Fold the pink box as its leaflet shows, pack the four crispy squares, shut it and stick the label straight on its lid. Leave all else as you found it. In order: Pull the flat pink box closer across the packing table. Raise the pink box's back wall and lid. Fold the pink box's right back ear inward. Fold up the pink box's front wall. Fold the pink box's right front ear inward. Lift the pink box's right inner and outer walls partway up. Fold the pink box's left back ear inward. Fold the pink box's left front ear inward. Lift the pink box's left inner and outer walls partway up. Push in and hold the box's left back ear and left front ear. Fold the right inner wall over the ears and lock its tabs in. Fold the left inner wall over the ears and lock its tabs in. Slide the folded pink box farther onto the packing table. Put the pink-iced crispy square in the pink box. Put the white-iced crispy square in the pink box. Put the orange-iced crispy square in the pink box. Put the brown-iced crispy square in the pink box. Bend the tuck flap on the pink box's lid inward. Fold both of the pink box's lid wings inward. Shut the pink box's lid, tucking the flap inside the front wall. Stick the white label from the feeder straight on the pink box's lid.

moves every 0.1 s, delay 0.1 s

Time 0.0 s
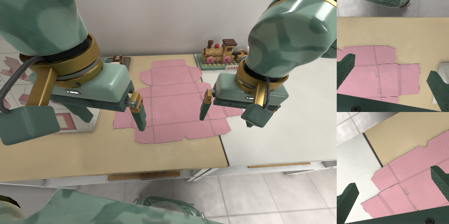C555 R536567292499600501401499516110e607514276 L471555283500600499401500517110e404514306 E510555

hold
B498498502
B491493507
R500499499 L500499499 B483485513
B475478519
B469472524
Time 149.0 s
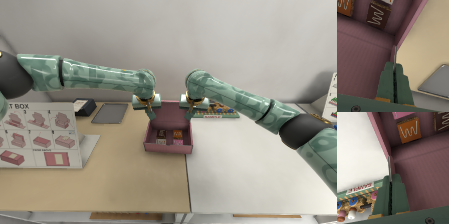C541 R526594356505594533401500515002e582555298 L476597358496594535401499490002e419522305 E503541

R498504495507500499500 L502502494505501499500
R498507489513500499500 L501505489512501499500
R498510485517499499500 L501508484516501499500
R498513484520499499500 L501510483519501499500
R498516483523499499500 L501513483522501499500
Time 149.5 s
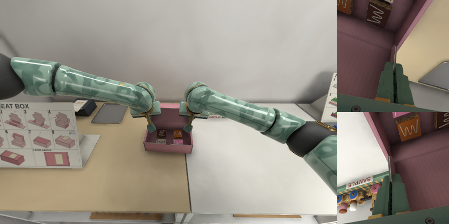C541 R525597352506585552401498515002e587559295 L476599353496585553401502490002e416522304 E503541

R498518483524499499500 L500516483523501500500e499526504
R498520484524499499500 L501518484523501500500e499543505
R498521486524499499500 L501519486524501499500e497558502
R498521488523500499500 L501519489523501499500e497563497
R498520490521500499500 L501518491521501500500e497562491
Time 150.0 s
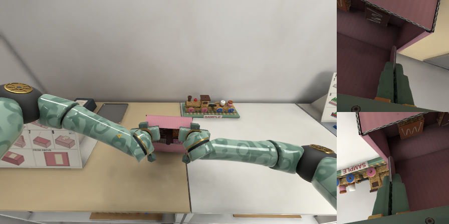C541 R525606345507554584401494512002e592573287 L476608345498554584401508492002e415540305 E503541

R498518492518499499500 L501516492519501500500e498555488
R498515494515498498500 L500513494515501501500e498542488
R501509496508494494500 L498507497509505507500e495519492
R504504497502491489500 L496502499503509512514e489501495
R503501498499493492500 L497500499500507509500e492495498
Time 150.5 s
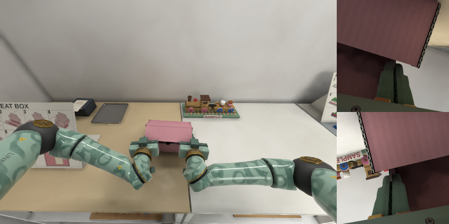C541 R526613342505529596400498506002e592581282 L475615343501529596400505500002e413564300 E503541

hold
hold
L499498498
L498495486e491512492
L494494474499500501500e481521483
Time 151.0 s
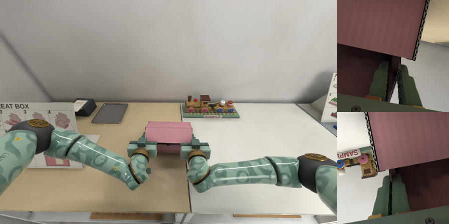C541 R526613342502529596400502502002e594578283 L474615342504530595400500504016e410563300 E503541

L481495477495500501503e471510481
L469497490489500501500e465484486
L465497503479504502500e460453491
L467493509471508504509e459434490
L477486508472514508500e468434487
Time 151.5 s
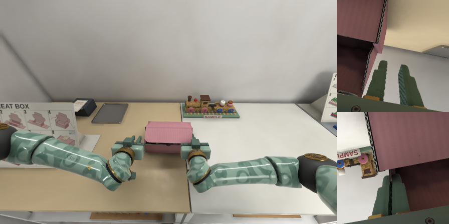C541 R526613342502529596400502502002e594578283 L462613336506551586400498508028e395558292 E503541

L488479505477520512516
L498473504484525516500
L504471503488528519517
L507471502491530521500e507461500
L511472502491531520521e510468503
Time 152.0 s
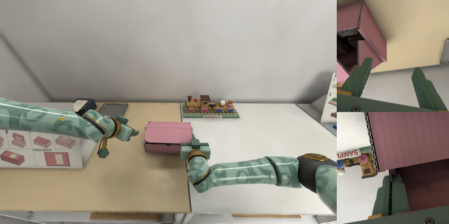C541 R526614342502529596400502502002e594578283 L458599338517581557420478555061e386525287 E503541

L527481502490532518500
L545491502489533516521
L553496503489533515500
L553497502488532514506
L550501500482528512500
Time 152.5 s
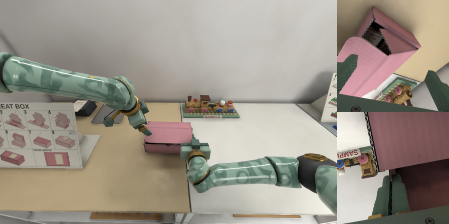C541 R526614342502529596400502502002e594578283 L477594340517593531467475591109e402516296 E503541

L546507499475522510500
L541510498472517507500
L536510497472513506500
L525510497479509504500e551534509
L512512499490504501500e523527504
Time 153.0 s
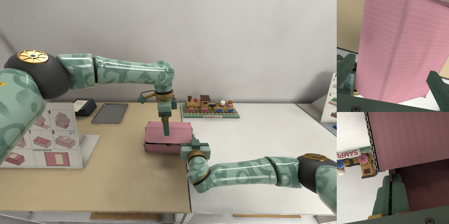C541 R526613342502529596400502502002e594578283 L499598339505598482503518598109e436524308 E503541

L502514500497500500500
L499514500
L500510500
L500505501
R501501500499500499500 L499501501
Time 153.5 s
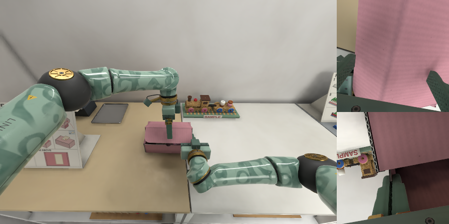C541 R526613342502529596400502502002e594578283 L501604339505597476504524597109e443533309 E503541

hold
R500500500500500500500
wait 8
R500500500500500500514
hold
hold
hold
hold
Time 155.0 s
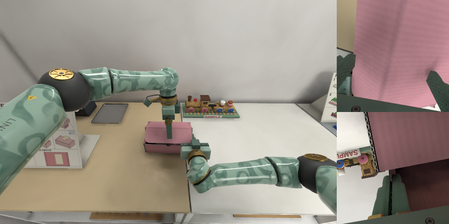C541 R526613342502529596400502502002e594578283 L501604339505597477504523597109e443533309 E503541

hold
hold
hold
R500497495
R502493482499501500500
